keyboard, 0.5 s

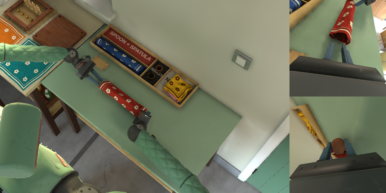R 14 1770 819, 23 66 72, -44 73 -53, 40. L -252 1779 1043, 71 52 -47, -52 -7 -85, 25. Base. Camera 1809, 0 88 47, 100 0 0

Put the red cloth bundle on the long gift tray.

R> x39 L> a6 r7 s13 i6 e5 l4 x3
